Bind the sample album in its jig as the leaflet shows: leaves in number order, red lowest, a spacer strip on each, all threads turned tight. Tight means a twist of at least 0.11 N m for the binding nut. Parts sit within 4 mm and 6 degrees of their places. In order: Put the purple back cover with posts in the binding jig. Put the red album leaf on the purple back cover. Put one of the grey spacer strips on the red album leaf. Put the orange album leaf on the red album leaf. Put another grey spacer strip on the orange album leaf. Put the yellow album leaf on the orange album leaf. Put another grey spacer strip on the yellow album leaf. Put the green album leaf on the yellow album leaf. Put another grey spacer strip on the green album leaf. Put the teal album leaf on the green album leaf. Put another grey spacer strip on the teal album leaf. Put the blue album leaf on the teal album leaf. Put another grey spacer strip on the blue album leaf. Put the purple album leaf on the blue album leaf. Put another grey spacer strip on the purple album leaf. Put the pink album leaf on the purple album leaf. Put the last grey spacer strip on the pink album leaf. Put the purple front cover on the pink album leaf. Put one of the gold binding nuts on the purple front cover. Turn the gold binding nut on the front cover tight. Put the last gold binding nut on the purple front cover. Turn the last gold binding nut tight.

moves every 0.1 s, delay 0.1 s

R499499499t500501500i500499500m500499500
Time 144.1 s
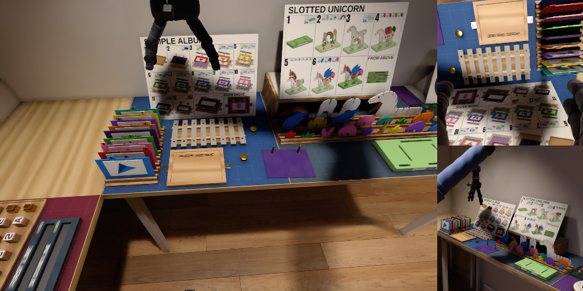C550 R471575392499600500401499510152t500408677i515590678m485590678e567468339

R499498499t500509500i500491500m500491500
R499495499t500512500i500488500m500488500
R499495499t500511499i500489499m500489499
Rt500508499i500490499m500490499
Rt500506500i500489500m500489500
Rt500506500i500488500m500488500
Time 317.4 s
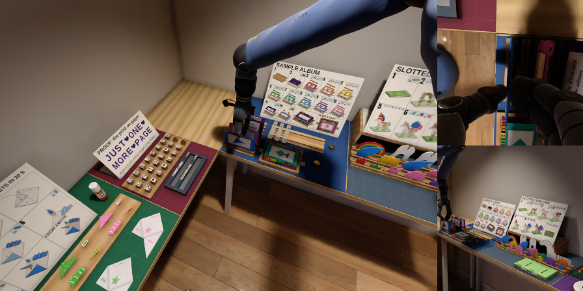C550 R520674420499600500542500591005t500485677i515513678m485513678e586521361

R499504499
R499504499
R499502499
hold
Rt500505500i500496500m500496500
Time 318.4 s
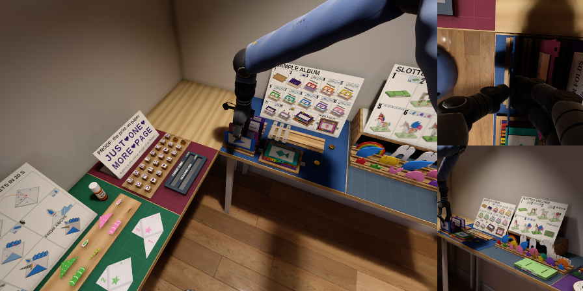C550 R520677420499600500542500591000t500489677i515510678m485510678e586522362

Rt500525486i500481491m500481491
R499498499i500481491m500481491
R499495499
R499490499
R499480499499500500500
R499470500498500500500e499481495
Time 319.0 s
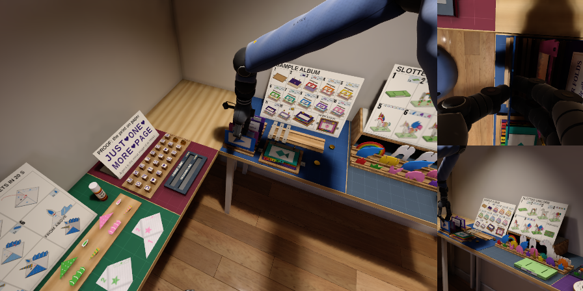C550 R520674420499600500542500591000t500490676i515510678m485510678e586520361

R500456500498500500500e500472492
R500447499498501500500e503468489
R505447497500505500500e511468485
R513453496503510500500
R525462493507518500500
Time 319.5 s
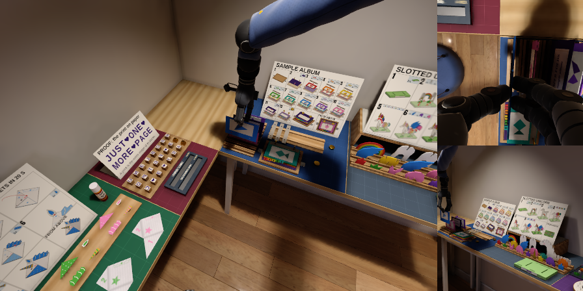C550 R522650419498600500547501588000t500490676i515510678m485510678e592502353

R533470490511526501500
R534478487514529502500
R531485486515529503500
R527490485516529505500
R524495483517529507500e548516479
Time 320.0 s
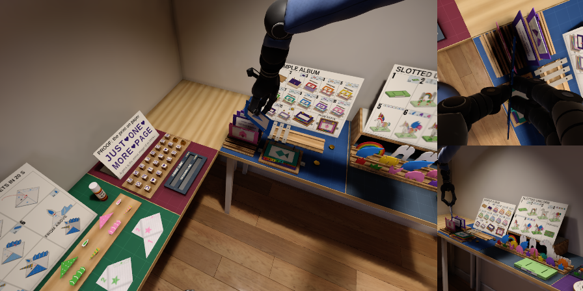C550 R539637414500597524584487553000t500490676i515510678m485510678e618498339

R521498483517528509500e548527482
R519502484517526510500e541530485
R517506483518526512500e540540487
R515509482518527514500e537542488
R513511483518525515500e526536492
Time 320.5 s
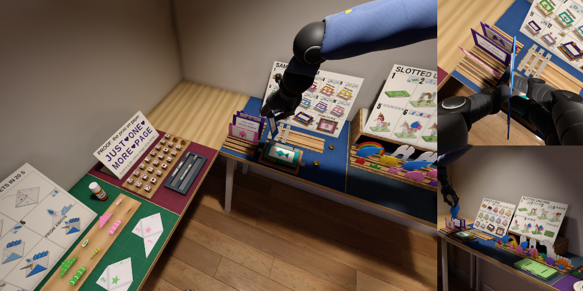C550 R551638406503584553600497499000t500490676i515510678m485510678e640514330

R510513484518524516500e518532496
R509516484519523517500e514536499
R509520484519523519500e512541501
R508521485518522520500
R507522487517521520500
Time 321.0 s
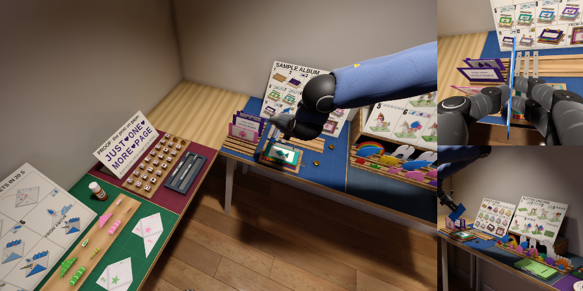C550 R558646399508563577585536461000t500490676i515510678m485510678e646533331

R505525489517520521500
R504527490517520522500
R505528490517519522500e484521516
R503528491517518523500e468509529
R498527498517518523500e469523527
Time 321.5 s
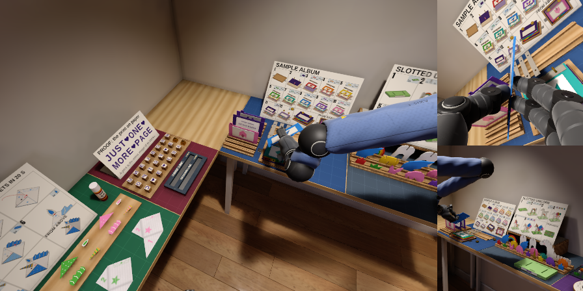C550 R562660394518542589544578455000t500490676i515510678m485510678e644555335

R499533501516520523500e480543516
R503533503516519521500e482547510
R503530504515517518500e482544509
R501523504511513514500
R499515504507509509500
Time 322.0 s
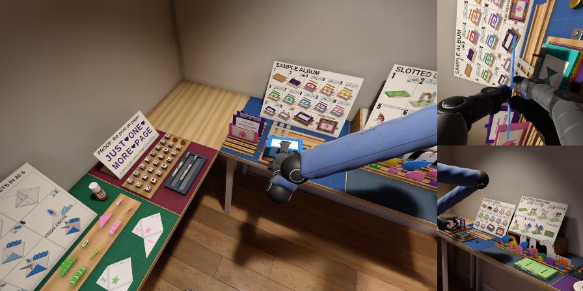C550 R565677395537525589496597474000t500490676i515510678m485510678e637580338

R499506502503505504500
hold
R499499499
hold
hold
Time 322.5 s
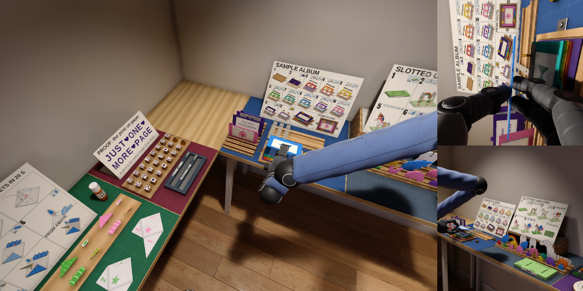C550 R565680396541524588489597479000t500490676i515510678m485510678e636583338

hold
R500502501
R500506502499499500500
R500507502498499500500
R500507502
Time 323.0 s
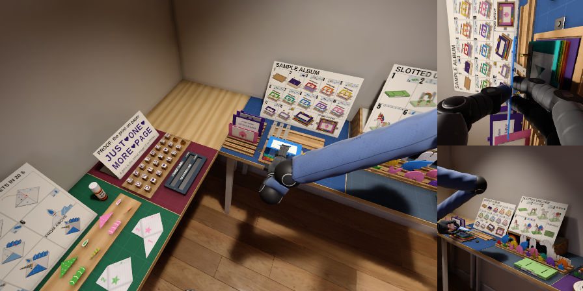C550 R565683397540525588489597478000t500490676i515510678m485510678e635583339

R500506501499500500500
R499505500
R499506499
R499506499
R499504500
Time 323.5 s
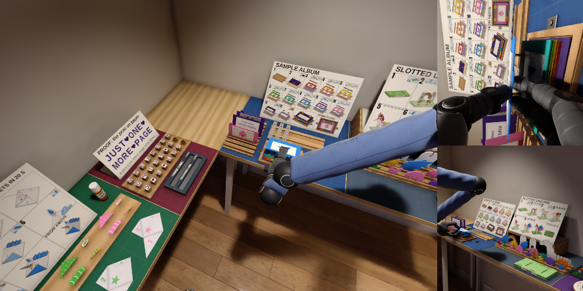C550 R566687398540526588489597477000t500490676i515510678m485510678e633584340

R500501501i500480490m500480490
R500499501
R500499502
R499499501
R498498499
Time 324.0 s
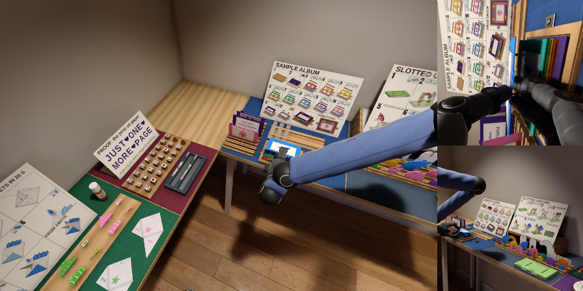C550 R566687399540526588489597477000t500490676i515510678m485510678e633584340

R498498498
R498499497
R499501498
R500502500
R500502501
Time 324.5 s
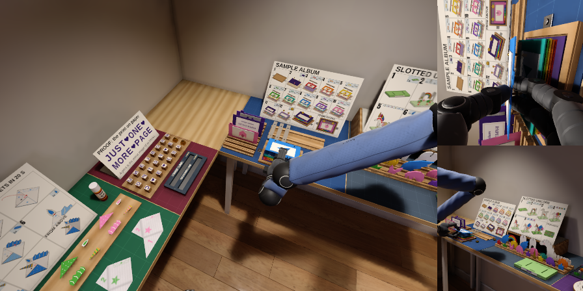C550 R566688398540526588489597477000t500490676i515510678m485510678e632585341

R499502501
hold
R500500500t500523488
hold
hold
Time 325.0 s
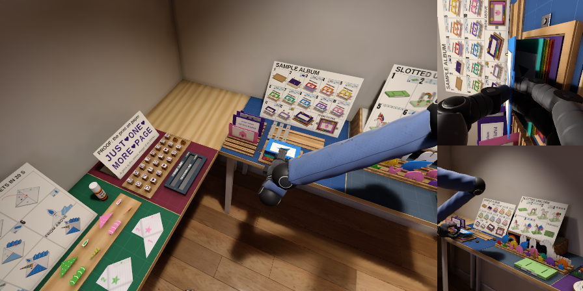C550 R566689399540526588489597477000t500490676i515510677m485510678e632585341

R499501500
R499502500t500518491i500485493m500484493
Rt500506497i500495498m500495498
R500501501t500499500i500501500m500501500
Rt500498500i500503500m500502500
Rt500498500i500504500m500504500
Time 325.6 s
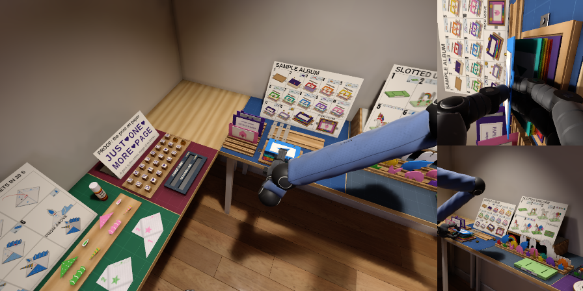C550 R566690399540526588489597477001t500487677i515509677m485511678e632586341

Rt500497499i500506500m500505500
Rt500496499i500508501m500507500
Rt500496500i500510502m500508501
Ri500511503m500509502
R499501499t500500501i500512503m500510503
